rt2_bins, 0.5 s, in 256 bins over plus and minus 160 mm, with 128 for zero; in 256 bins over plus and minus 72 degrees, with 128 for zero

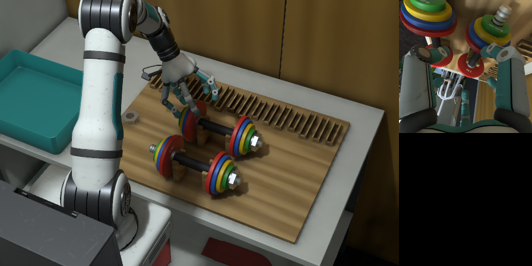R 576 51 196, -8 -49 -87, 80 -55 24, 102, tips 0 -59 146, 55 -18 146, 35 48 146, -35 48 146, -56 -18 146. Base. Camera -482 -537 1354, 60 33 -73, 45 -89 -3

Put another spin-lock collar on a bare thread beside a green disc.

0 117 165 129 113 151 195 90 128 128 128 128 128 128 128 128 128 128 128 128 128 128 128 128 128 128
